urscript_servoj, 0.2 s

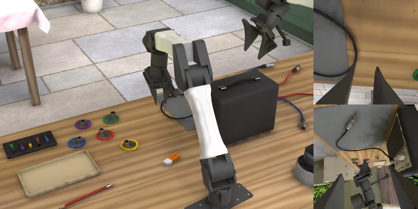R joints 7 25 64 79 42 -78, 458 -156 187, 5 75 -66, -100 3 -4, 75. L joints 11 39 61 65 89 -3, 510 212 77, 24 -7 -97, 25 97 0, 32. Camera -696 940 924, 73 -43 -52, -52 -85 -2
servoj([0.1169, 0.4411, 1.1238, 1.3759, 0.7411, -1.3536]) # right
rq_move(1) # right
servoj([0.1914, 0.6869, 1.0631, 1.1374, 1.5531, -0.0567]) # left
rq_move(146) # left

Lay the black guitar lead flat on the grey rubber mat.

servoj([0.2230, 0.7432, 1.0363, 1.0590, 1.5531, -0.0757]) # left
rq_move(145) # left
